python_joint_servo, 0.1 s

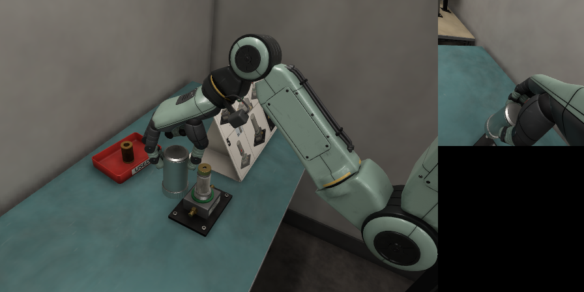R joints 25 -3 128 18 -92 -25, 492 -98 218, 1 1 -100, 99 11 1, 43, tips 20 25 148, 31 87 149, 8 88 149, -13 52 68. Torso joints 825. Camera 326 337 636, 14 -77 -63, -96 -25 9
arm.servo_j([0.429, -0.051, 2.236, 0.323, -1.602, -0.433])
arm.gripper.move(0.043)
arm.move_thumb(0.020, 0.025, 0.148)
arm.move_index(0.031, 0.087, 0.149)
arm.move_middle(0.008, 0.088, 0.149)
arm.move_ring(-0.013, 0.052, 0.068)
torso.move(0.825)

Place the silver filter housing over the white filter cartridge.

arm.servo_j([0.581, 0.015, 2.235, 0.481, -1.765, -0.636])
arm.gripper.move(0.028)
arm.move_thumb(0.024, 0.067, 0.134)
arm.move_index(0.029, 0.066, 0.144)
arm.move_middle(0.007, 0.067, 0.142)
arm.move_ring(-0.013, 0.051, 0.068)
